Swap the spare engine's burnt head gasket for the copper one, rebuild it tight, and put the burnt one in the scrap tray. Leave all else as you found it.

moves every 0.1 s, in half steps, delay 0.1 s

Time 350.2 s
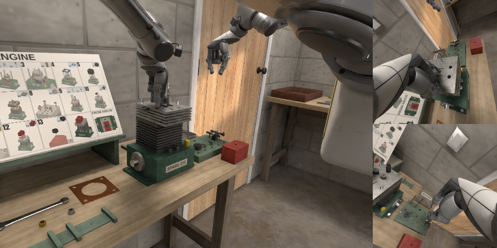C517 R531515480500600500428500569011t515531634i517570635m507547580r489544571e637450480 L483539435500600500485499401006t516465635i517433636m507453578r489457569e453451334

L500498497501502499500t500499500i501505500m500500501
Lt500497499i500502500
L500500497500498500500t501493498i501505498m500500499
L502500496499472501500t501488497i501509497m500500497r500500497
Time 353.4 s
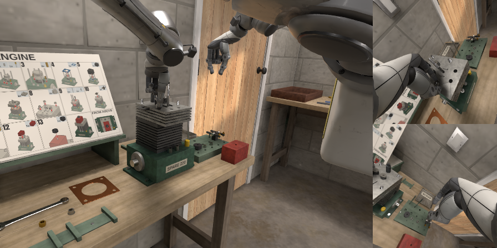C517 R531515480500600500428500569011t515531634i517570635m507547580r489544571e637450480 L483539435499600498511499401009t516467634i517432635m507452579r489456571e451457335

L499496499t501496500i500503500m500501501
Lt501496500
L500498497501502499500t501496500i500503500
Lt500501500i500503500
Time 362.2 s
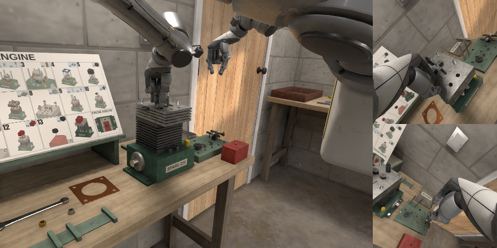C517 R531515480500600500428500569011t515531634i517570635m507547580r489544571e637450480 L483539435499600499533499406007t516466634i517433635m507452570r489455564e452458339

L499498499502588496500t500499501m499500509r500501507
L499500501503546497500t501496500i501504500
Lt501494500i501505500
L500500497501502499500t500497500i500505500
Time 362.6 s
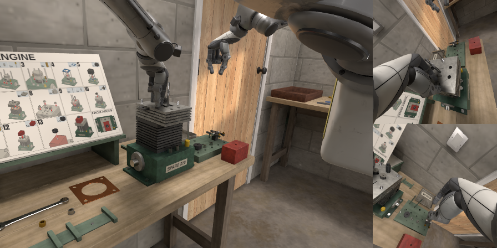C517 R531515480500600500428500569011t515531634i517570635m507547580r489544571e637450480 L483539436499600500485500401005t516465635i517434636m506453580r489457571e453451334

L499500496501502499500t500499500i500505500
L500500497501498499500t500500499
L500500497500496500500t501493498i501505498m500500499r500500499
L500500497500500500500t501488497i501508497m500500497r500500497
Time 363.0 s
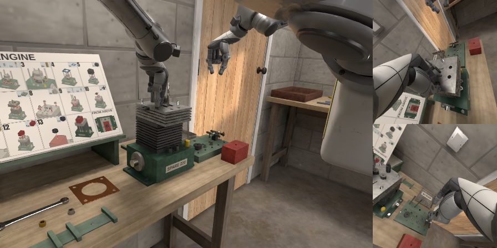C517 R531515480500600500428500569011t515531634i517570635m507547580r489544571e637450480 L483539435500600500485500401003t516465635i517437636m506453580r489457572e453452333

L502502496500492500500t502485496i502511496
L502502496499456499500t501486496m500500497r500500497e493530507
L500502497499418499500t501487496m500500497r500500497
L501500499500400500500t501488496m500500497r500500497
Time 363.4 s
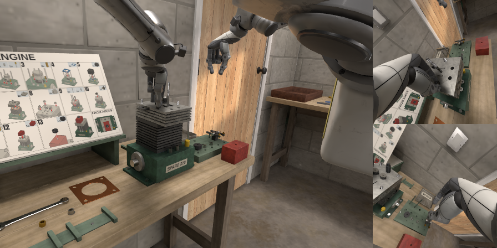C517 R531515480500600500428500569011t515531634i517570635m507547580r489544571e637450480 L483539435501600499506499400001t516462634i517438636m506452577r489457568e452454333

L501500499501396501500t501488496m500500497r500500497e515520560
L501500499500398503500t501488496m500500497r500499497
L503500497499406501500t501488496m500500497r500499497e539498585
L503498497499428501500t501488497m500500497r500499497
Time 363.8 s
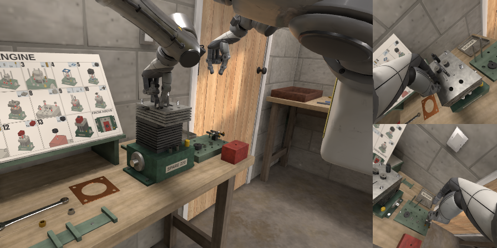C517 R531515480500600500428500569011t515531634i517570635m507547580r489544571e637449480 L483539435501600500571500430001t517462634i517437636m507452573r489456564e454459343

L501496499500450503500t501489497m500500497
L501496499499458501500t501489497m500500497r500499498
L500494497499460501500t501489497i502512496m500499497
L501494499499462501500t501489497r500498499e524496537
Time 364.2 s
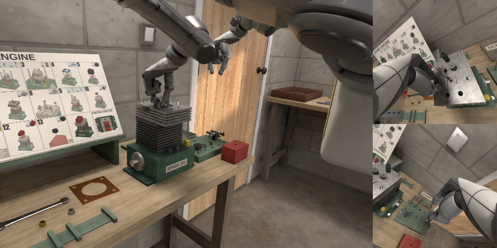C517 R531515480500600500428500569011t515531634i517570635m507547580r489544571e637450480 L483539435501600500592499461001t516462634i517437636m507452569r489455561e459458353

L503494497499462501500t501489497
L503496497499462501500t501489497
L501496499500462500500t500489497
L501494499500462500500t500489497
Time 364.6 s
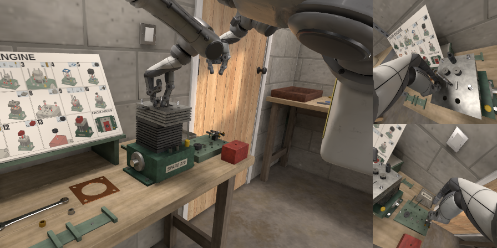C517 R531515480500600500428500569011t515531634i517570635m507547580r489544571e637450480 L483538435500600500599500488001t517461635i518437636m507451568r489453560e463458359

L500494497499462501500t500489497
L501494499499462501500t501489496e523500530
L501496499500466500500t501489496
L500496497501480501500t500489496
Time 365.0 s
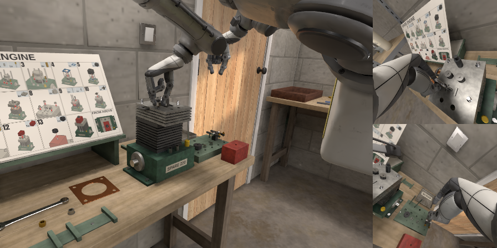C517 R531515480500600500428500569011t515531634i517570635m507547580r489544571e637449480 L483537436500600500598500518001t517461634i518437636m507451568r489453560e468458366

Lt500490497
Lt500490497
Lt500489497
Lt501489497
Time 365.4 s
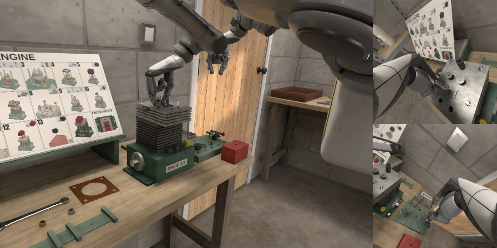C517 R531515480500600500428500569011t515531634i517570635m507547580r489544571e637449480 L483537435500600500598500521001t517462634i518437636m507451568r489453560e468458366

Lt501489497
Lt501489496
Lt501489496
L502496496t501489497
